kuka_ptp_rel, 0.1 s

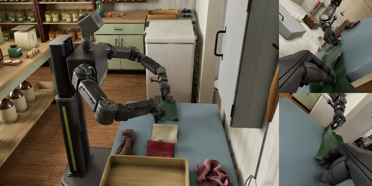R joints 74 57 -95 106 103 -38 -39, 470 -133 777, 3 10 -99, 25 96 11, 17, tips 12 25 105, 20 54 105, 5 54 105, -8 34 55, -18 33 50. L joints 58 56 -79 96 137 -35 -79, 495 119 786, 11 -46 -88, -20 86 -47, 0, tips 12 -36 106, 21 -42 106, 2 -39 106, -8 -36 47, -18 -35 43. Torso joints 617. Base. Camera 561 -1469 1675, -13 87 -47, 99 13 -3

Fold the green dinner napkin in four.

R: PTP_REL {A1 0.44, A2 0.51, A3 -0.67, A4 1.17, A5 -2.48, A6 0.55, A7 3.42}
R: GRIP(16.8)
L: GRIP(0.2)
